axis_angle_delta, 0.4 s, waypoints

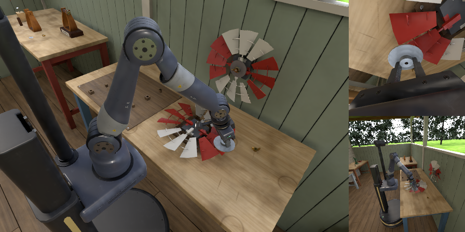R 448 -272 121, 31 -17 -94, 48 88 -1, 33. Base. Camera -129 -493 779, 55 49 -68, 70 -71 4

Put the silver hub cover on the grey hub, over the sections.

position: 3.0 15.2 0.1; rotation: 0.03 0.01 1.00 15.4; gripper: 0.0
